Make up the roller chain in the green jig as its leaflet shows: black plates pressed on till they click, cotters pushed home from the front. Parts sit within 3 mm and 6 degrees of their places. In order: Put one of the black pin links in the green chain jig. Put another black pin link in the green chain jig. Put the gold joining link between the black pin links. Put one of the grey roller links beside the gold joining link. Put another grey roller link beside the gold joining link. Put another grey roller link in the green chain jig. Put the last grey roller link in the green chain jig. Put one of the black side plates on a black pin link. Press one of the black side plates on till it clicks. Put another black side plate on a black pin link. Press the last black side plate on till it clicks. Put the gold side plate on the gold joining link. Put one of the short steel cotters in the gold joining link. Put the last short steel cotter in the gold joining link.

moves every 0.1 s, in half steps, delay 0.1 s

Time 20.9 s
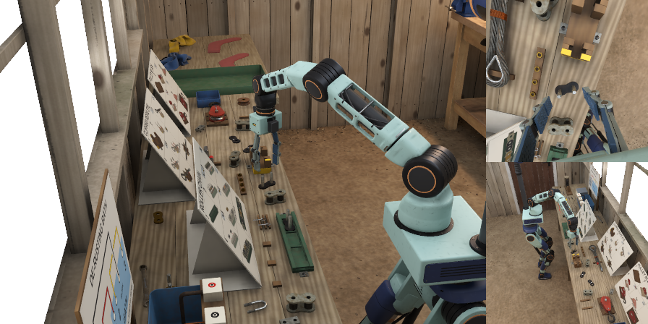C527 R513723690500600499581500558069e549624616

R500502500
R499516496500498500500
R500532493500494500500e489510495
R501540494
R500536497
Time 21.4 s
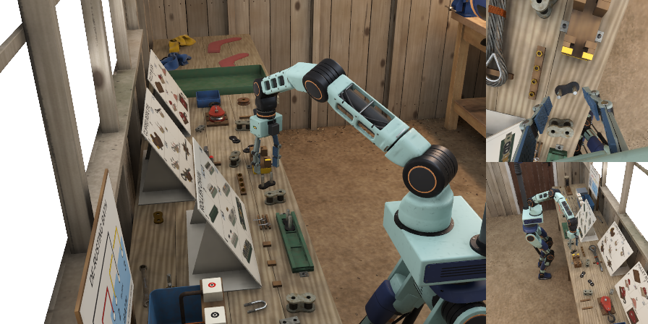C527 R513728689500600500580500560069e548626615

R500526500
R500518500
hold
hold
R500500500501500502471
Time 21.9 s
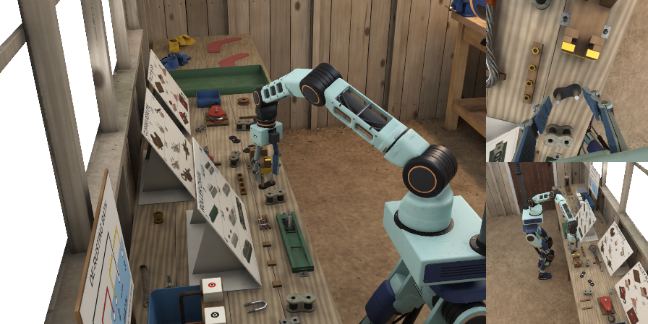C527 R513733689500600500580500560069e547628616

hold
R500500500
hold
hold
hold
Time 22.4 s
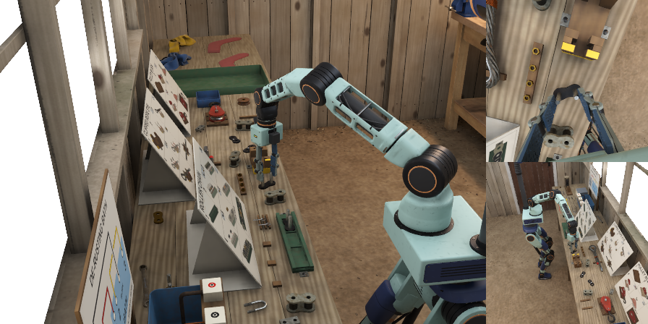C527 R513733689499600500580500560048e547627616

hold
hold
R500474500
R500446500
R501416494502498499500
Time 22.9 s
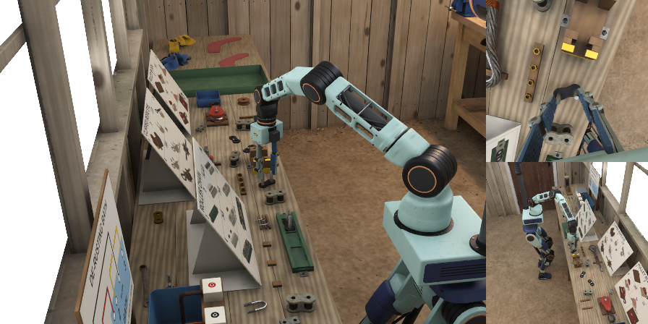C527 R513728689499600500580500560048e548625615

R505404479500494497500
R509420444500484500500
R513452409500474500500
R518478388499470498500
R519492383499468498500
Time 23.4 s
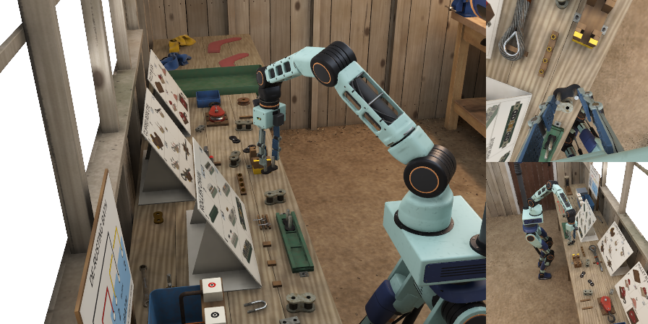C527 R516711672499600501569500573048e554606600

R520500382499468498500
R519500380499466498500
R519500383499466498500
R519500383499468498500
R520500382497468500500
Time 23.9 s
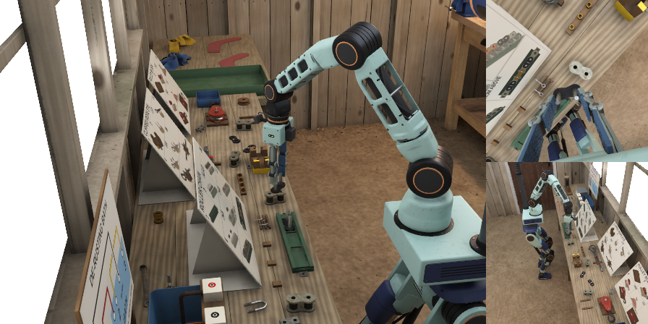C527 R521711640499600501543499590048e566591582

R520498382497468500500
R520498382499466498500
R520498384499468498500
R519500383499468498500
R520500382499468498500
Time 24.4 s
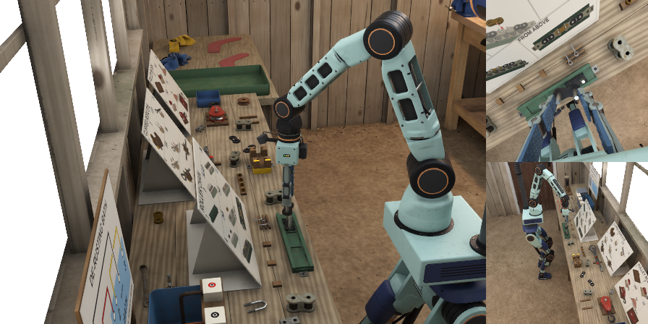C527 R526711608500600501514499599048e581582570

R519502387499468498500
R518510395497470500500
R512530425497478500500
R507546455497488500500
R503554480
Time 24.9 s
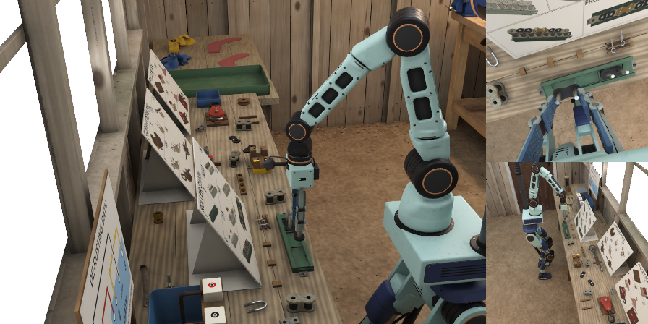C527 R530717584500600500491500600048e585581565

R501546494
R500526500500500500500
R501508502
hold
hold
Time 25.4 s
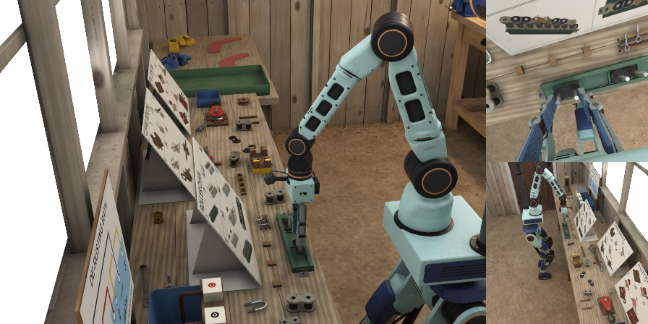C527 R530724584500600500491500600048e579583566

R500504500504500505500
R500508497509498509500
R504512495512498513500
R505514494513498515500
R505512496511498515500
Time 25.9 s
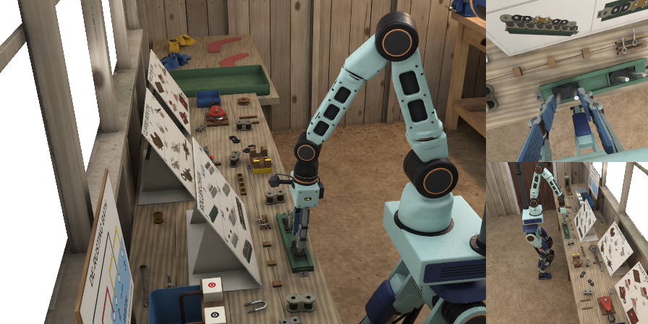C527 R531727583491599508490491599048e581582563

R502508496507498510500
R502506499504500505500
R500508500
R500506500
R500504500
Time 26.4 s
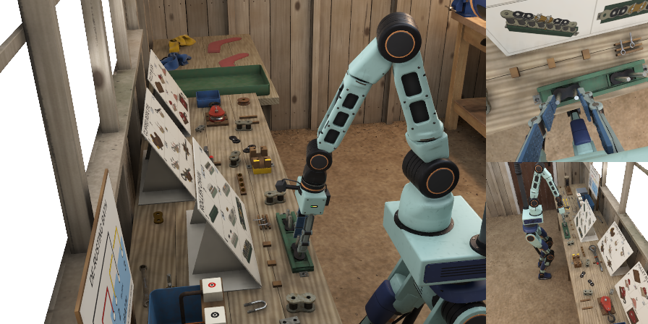C527 R531729582486598511490487599048e580582561

R503502498
R506502495499500498500
R502502499495500494500
R497504502492500489500
R496506505491500487500
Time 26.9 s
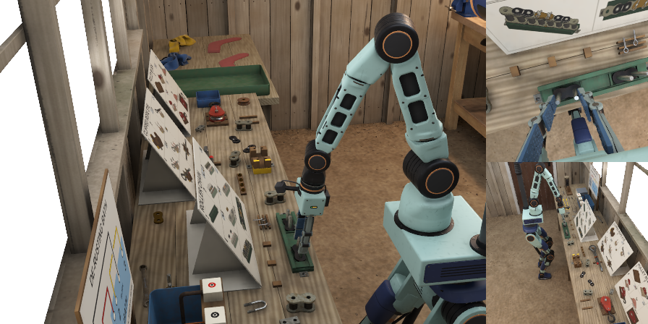C527 R531730582491599508489491599048e578583563

R496504505489502488500
R495504506490502490500
R494504505493502490500
R496504505496502495500
R499502506
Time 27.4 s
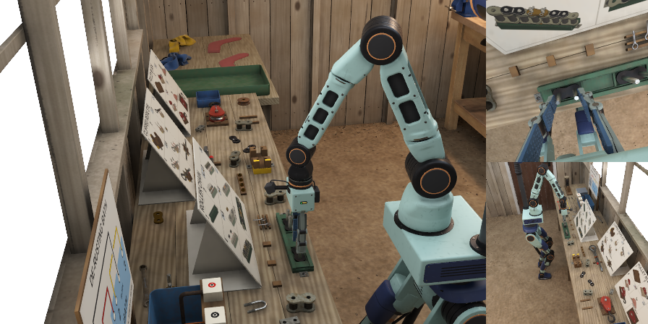C527 R530731583500600500491500600048e573585568

hold
R500500503
hold
hold
R500502503502500499510
hold
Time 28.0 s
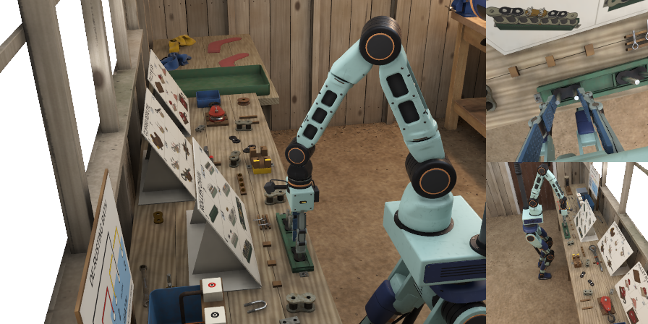C527 R530731584500600499491501600048e572585568

hold
R500500500501500502500
hold
hold
R500472500
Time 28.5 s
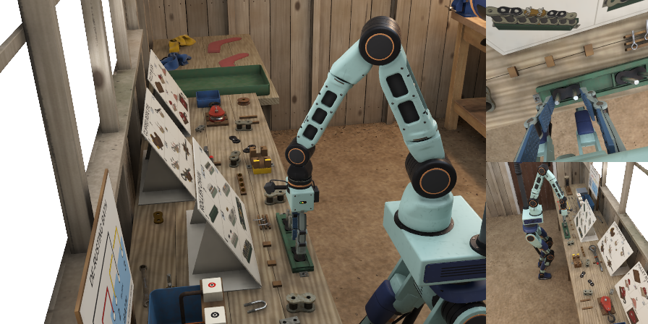C527 R530731584500600500491500600058e572585568

R496444495
R479432478500504500500
R457434454500510500503
R438444431499514498500
R427454417499516498503
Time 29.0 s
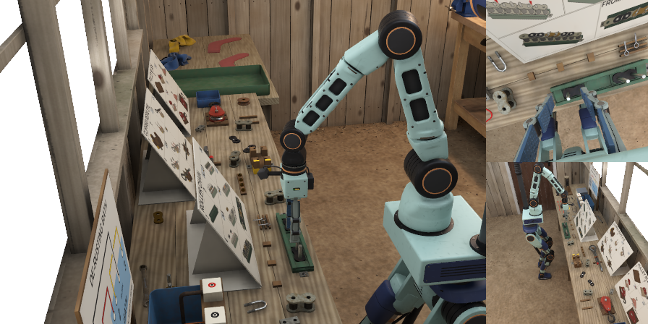C527 R521715575500600500497500600061e582582564

R418462411500518500500
R415464411500518500500
R419464413499518498500
R417464412498518501504
R415466413498518501500e455526458
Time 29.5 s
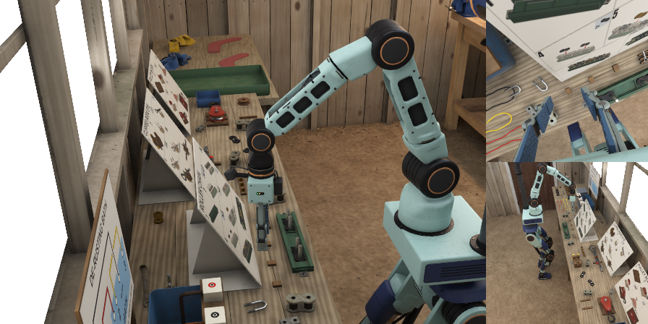C527 R499704551501600501514499599067e572586555

R413470417498516501500
R413476425498514501500
R412480433498514501503
R406486442498510501500
R401498456
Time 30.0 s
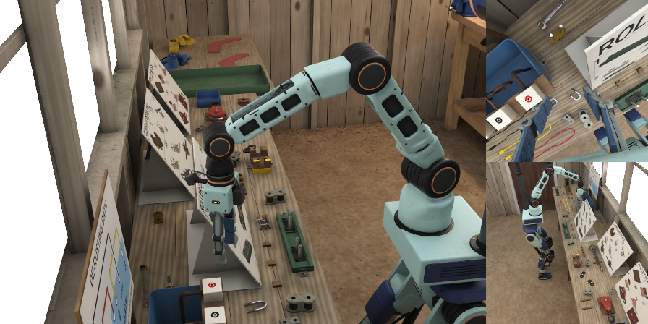C527 R475698532501600500527499596070e556597545

R400516481500498503500
R403532509500494503500
R413546536498488504500
R423554554497484502500
R433562564500484503500
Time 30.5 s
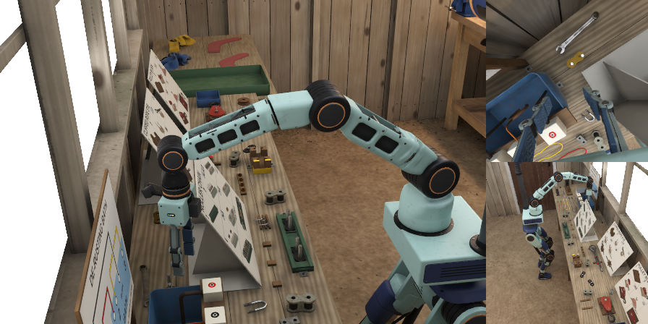C527 R451707535501600500520500598070e536618546

R440566561500484503500
R458560545500486503500
R472548530500490503500
R487526512
hold
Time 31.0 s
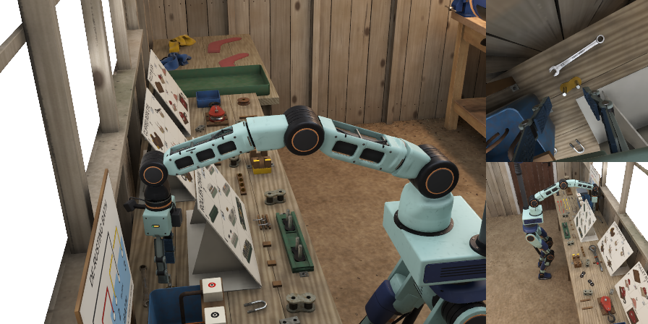C527 R441721545501600500509500600070e527631551

R500500500
hold
R501502502
R503516508500502500500
R505530514500504500500
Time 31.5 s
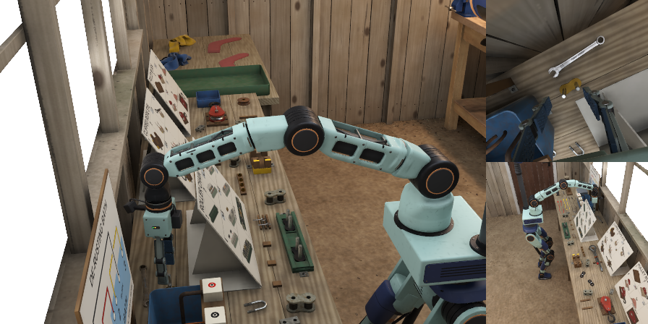C527 R441723546500600500510500600070e527632551

R504538512
R502536506
R500528500
R500518500
R500510500
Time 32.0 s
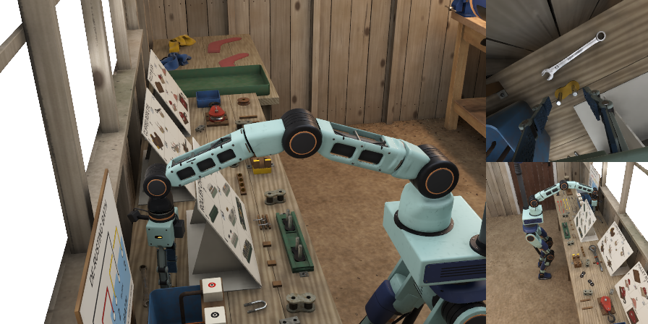C527 R442731548500600500511500599070e526634552

hold
hold
R500498500500500500470
hold
hold
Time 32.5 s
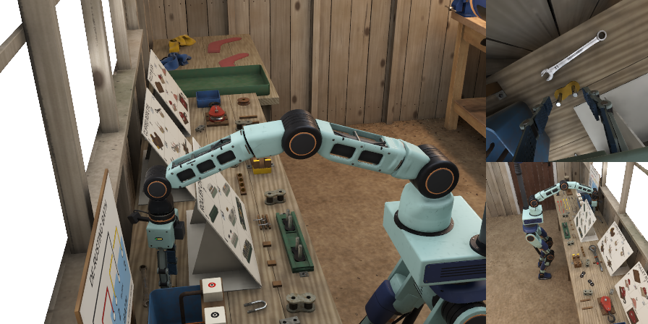C527 R442731548500600500511500599058e526634552

hold
hold
hold
R500500500500500500493
R500500500500500500504
hold
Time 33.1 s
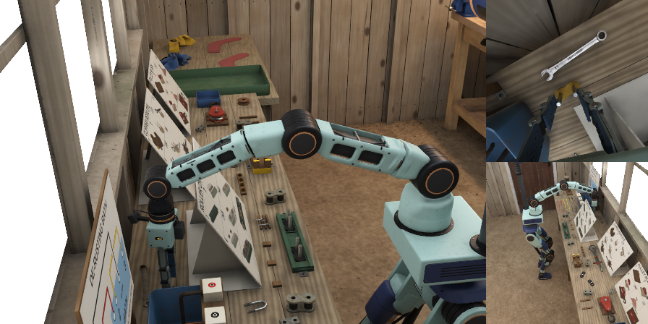C527 R442731548500600500511500599046e526634552

hold
hold
hold
R500474500
R500444500
R502412499
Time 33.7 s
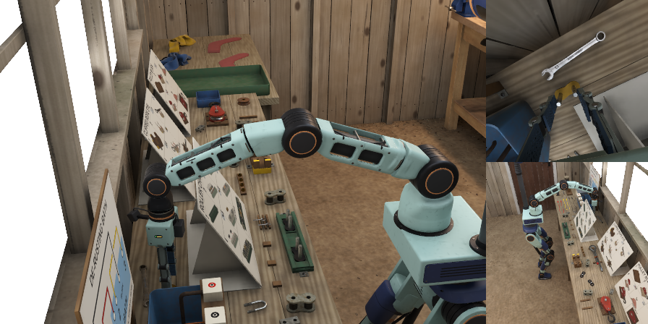C527 R442725548500600500511500599046e527632552

R505398494500502500500
R519400472500508500500
R537410449500514500500
R553424437502520499500
R563434437500522497500
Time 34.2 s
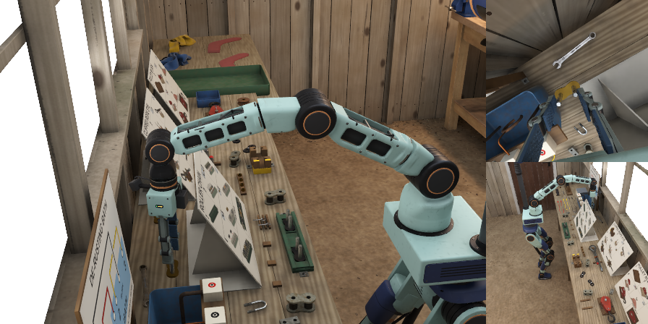C527 R449701538499600500521500598046e536617548

R572442450499522498500
R582450470499520498500
R594460494499518498500
R599472514500514497500
R597484536500510497500
